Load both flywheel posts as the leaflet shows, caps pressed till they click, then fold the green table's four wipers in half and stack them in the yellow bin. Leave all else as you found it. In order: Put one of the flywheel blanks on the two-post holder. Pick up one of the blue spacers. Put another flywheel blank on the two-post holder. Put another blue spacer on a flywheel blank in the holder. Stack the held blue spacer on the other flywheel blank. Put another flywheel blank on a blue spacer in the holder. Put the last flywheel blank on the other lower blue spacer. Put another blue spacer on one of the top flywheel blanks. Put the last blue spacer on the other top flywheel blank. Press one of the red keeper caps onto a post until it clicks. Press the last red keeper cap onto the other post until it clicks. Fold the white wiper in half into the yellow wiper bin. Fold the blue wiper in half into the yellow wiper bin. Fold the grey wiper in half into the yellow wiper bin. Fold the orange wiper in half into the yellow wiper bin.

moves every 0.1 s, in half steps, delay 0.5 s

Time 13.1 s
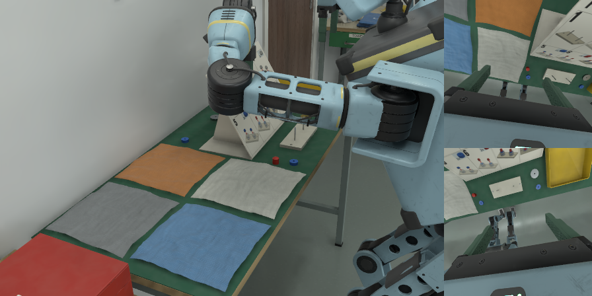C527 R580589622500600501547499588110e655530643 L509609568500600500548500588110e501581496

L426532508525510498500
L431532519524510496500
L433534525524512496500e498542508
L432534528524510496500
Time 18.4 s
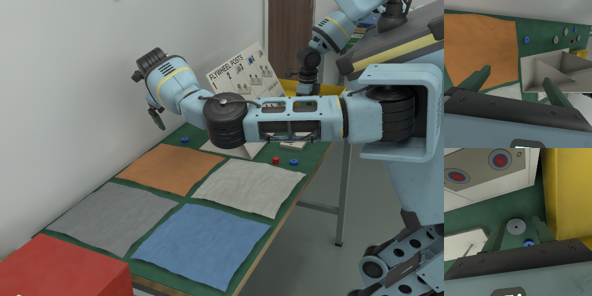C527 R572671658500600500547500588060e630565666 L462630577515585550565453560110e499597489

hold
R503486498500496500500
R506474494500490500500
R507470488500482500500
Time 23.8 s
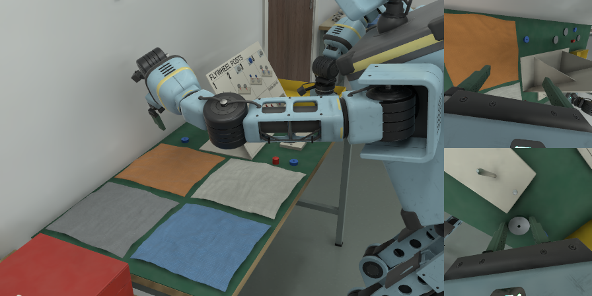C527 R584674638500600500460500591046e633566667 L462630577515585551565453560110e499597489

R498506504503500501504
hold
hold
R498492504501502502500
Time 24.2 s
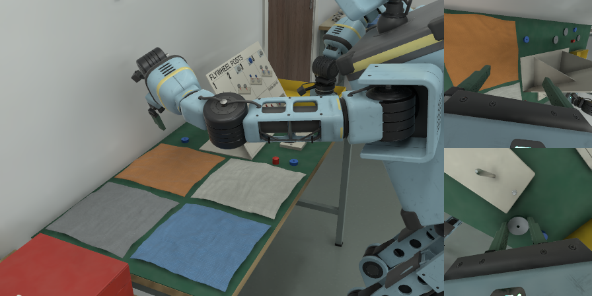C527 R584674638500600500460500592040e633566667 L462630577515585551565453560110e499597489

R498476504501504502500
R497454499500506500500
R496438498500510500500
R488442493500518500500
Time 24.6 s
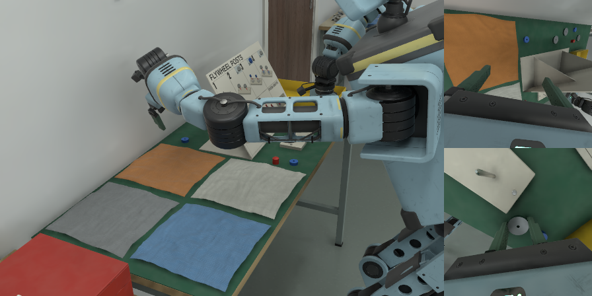C527 R584674638500600500460500592040e633566667 L462630577515585551565453560110e499597489

R481456489499526498500
R477462487499530498500
R475460488500532500500
R475460488501530502500
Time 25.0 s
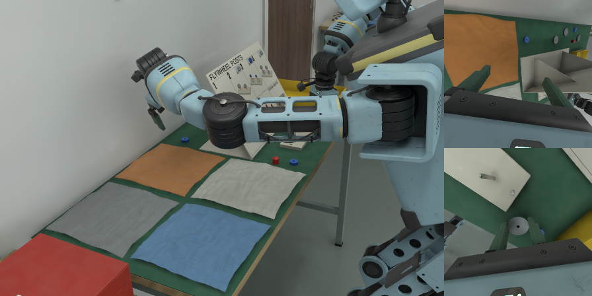C527 R583669639499600500462500593040e636563666 L462630577515585550565453560110e499597489

R476464485500530500500
R469478482500532500500
R464494478500530500500
R462500475500530500500
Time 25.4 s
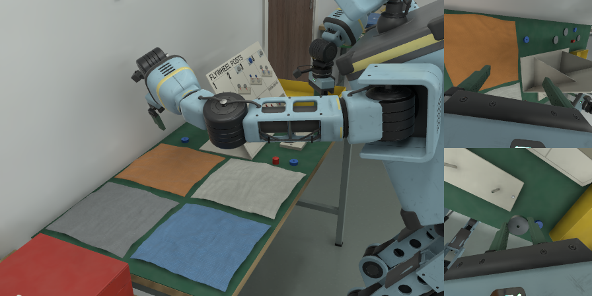C527 R579658637500600500480500598040e637558664 L462630577515585550565453560110e499597489

R463500477500530500500e457502493
R471500481498524501500e471512500
R479500487498518501500e482510502
R488500493e491506501
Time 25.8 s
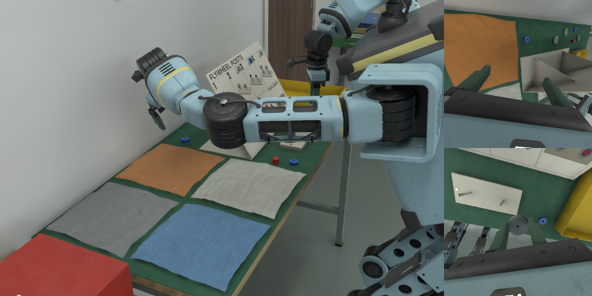C527 R573650634500600501504499600040e632552661 L462630577515585550565453560110e499597489

hold
hold
hold
hold
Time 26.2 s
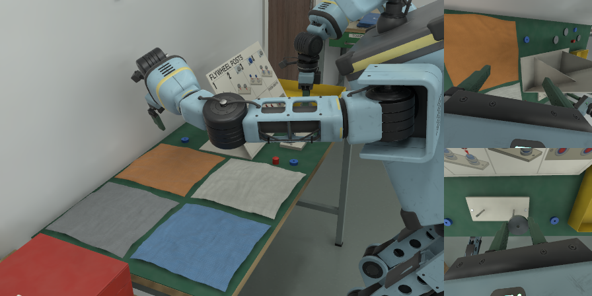C527 R566651628500600500525499597040e623552659 L462630577515585550565453560110e499597489

hold
R501514497e496516508
R501530494e490532514
R501532497e489528509
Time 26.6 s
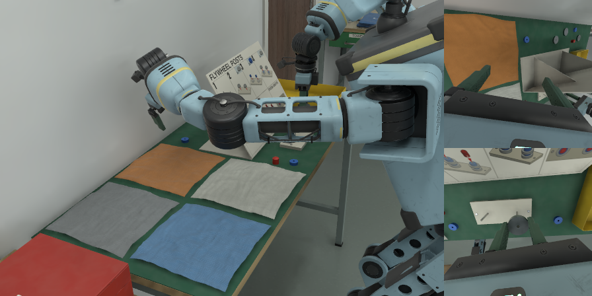C527 R564651627500600500529500596040e621553659 L462630577515585550565453560110e499597489

R500526500501500502500e491516504
R502514499
hold
hold
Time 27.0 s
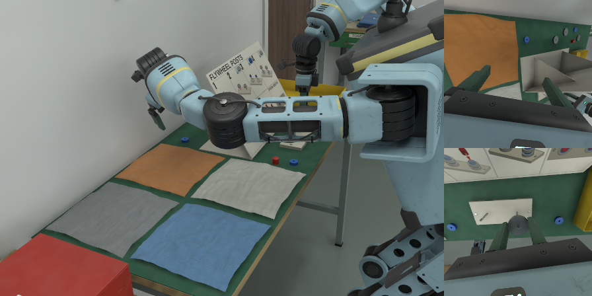C527 R565653627500600500529500596040e621554660 L462630577515585551565453560110e499597489

hold
hold
R499502498e499508503
R498506497e499514506
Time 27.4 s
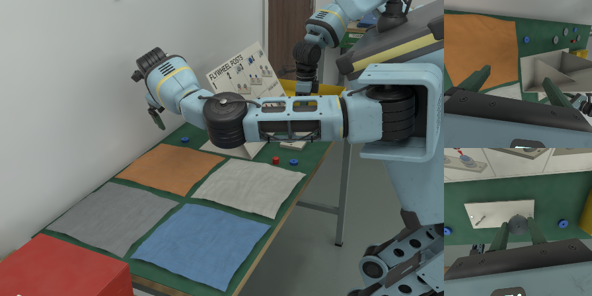C527 R565657627499600501529500596040e619558661 L462630577515585550565453560110e499597489

Re497510502
hold
hold
hold
hold
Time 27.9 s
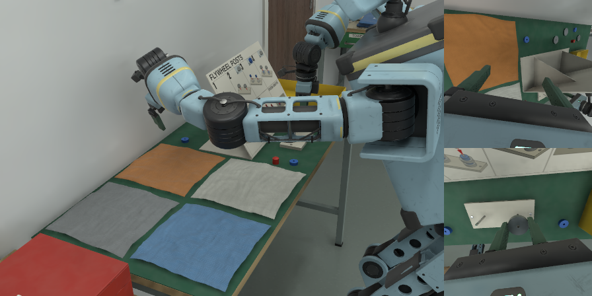C527 R565658626500600501528500596040e619559662 L462630577515585550565453560110e499597489

R500504500
R500506500
R500508500
R500508500
R501506502
R500506500
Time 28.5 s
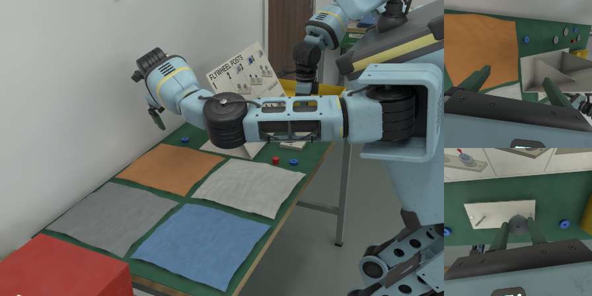C527 R564658626500600501529500596040e619560662 L462630577515585550565453560110e499597489

R500504500
hold
hold
R500508500
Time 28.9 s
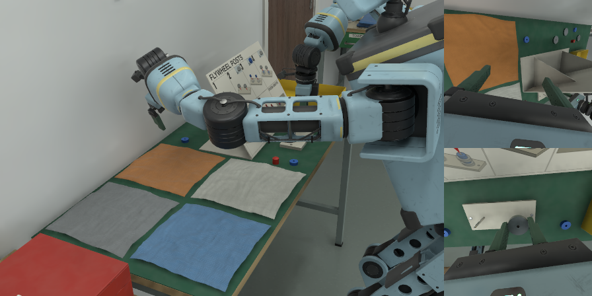C527 R564660626500600500529500596040e618561662 L462630577515585550565453560110e499597489

R500518500
R500520500e492516503
R500520500e493522504
R500520500e498526508
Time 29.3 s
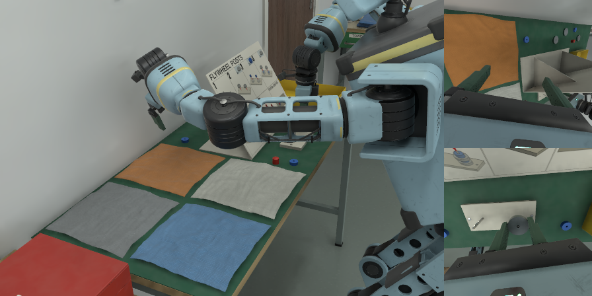C527 R565661626500600500528500596040e618561662 L462630577515585550565453560110e499597489

R500520500e497526507
R500518500e495518503
R500514500e497512502
R500512500500502500500
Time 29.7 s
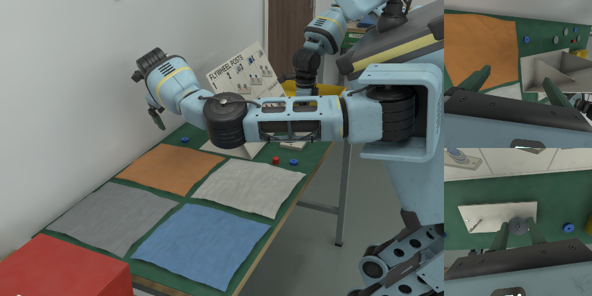C527 R564664626500600500528500596040e616563662 L462630577515585550565453560110e499597489

R500514500
hold
R500502500
hold
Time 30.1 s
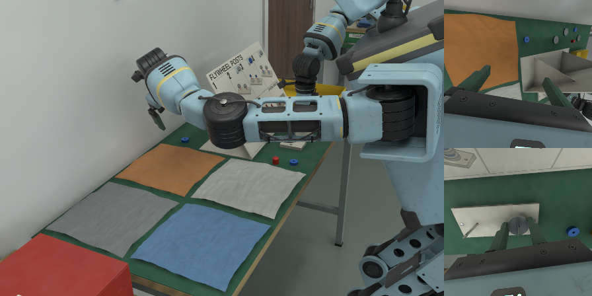C527 R564669626500600500528500596040e616568664 L462630577515585550565453560110e499597489

hold
R500500500500500500518
hold
hold
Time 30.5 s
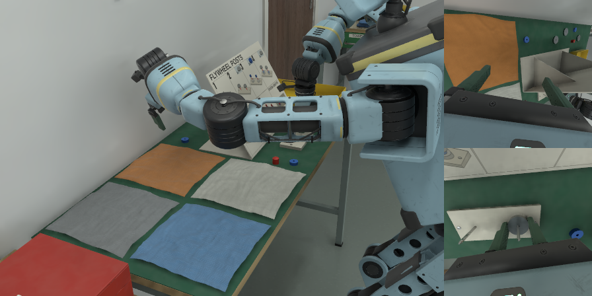C527 R564671626500600500529500596040e615569664 L462630577515585550565453560110e499597489

R504502514503500498500
hold
hold
hold
R504478514
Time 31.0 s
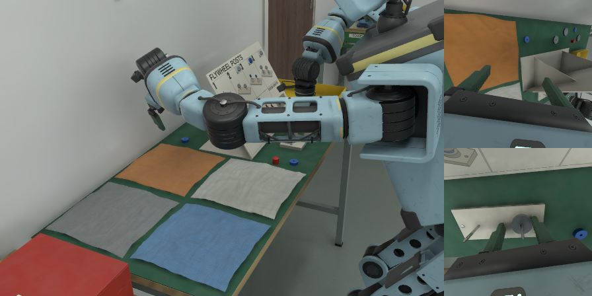C527 R564671624499600499529501596056e614570664 L462630577515585551565453560110e499597489

R503454512
R502440503
R502442496
R499442496
R499448498
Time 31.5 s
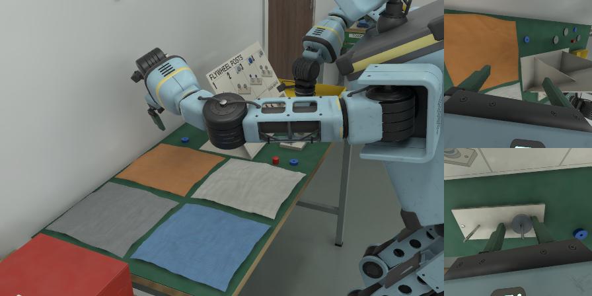C527 R564671624499600498529502596056e615570664 L462630577515585551565453560110e499597489

R500468500
hold
hold
hold
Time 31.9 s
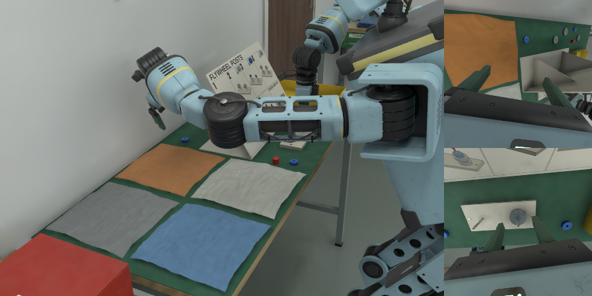C527 R565660626500600500529500596058e620564664 L462630577515585550565453560110e499597489

hold
R511486505
R524468511
R537450519498498501500
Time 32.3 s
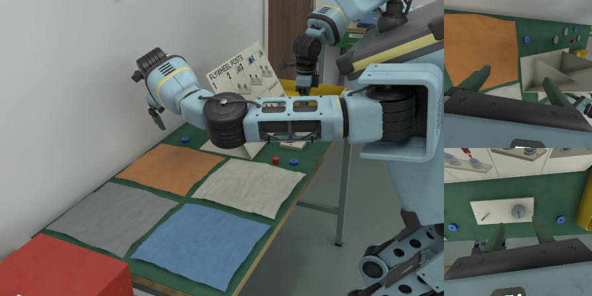C527 R564652626500600501529499596058e622560663 L462630577515585550565453560110e499597489

R546438522497498499503
R553436525e590512510
R557438525
R563446526499500498500
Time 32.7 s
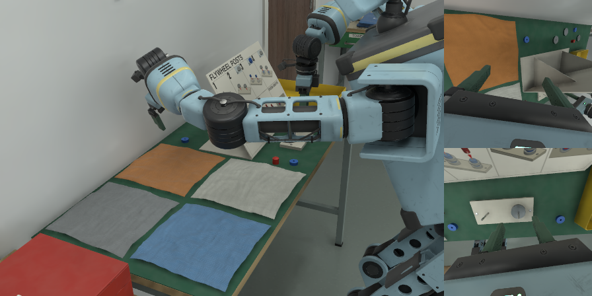C527 R565651626500600501529499596058e623560663 L462630577515585550565453560110e499597489

R568454527
R570458530
R570458530
R572458529499498498500
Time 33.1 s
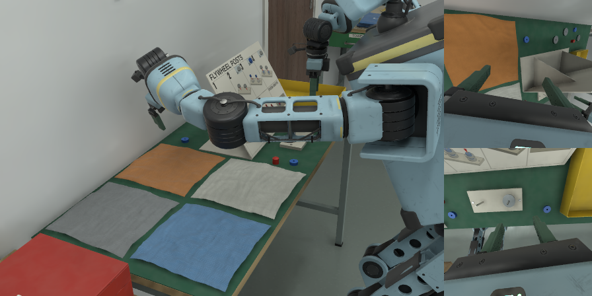C527 R575638631500600500528500596061e641560665 L462630577515585551565453560110e499597489

R569458528
R557466525
R541476518
R521488510
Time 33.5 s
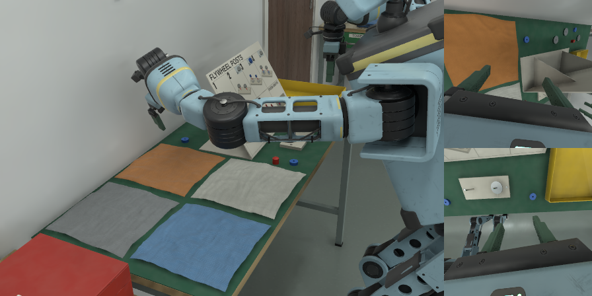C527 R589627638499600500529500596061e662570665 L462630577515585551565453560110e499597489

hold
hold
L500498500
R498504501
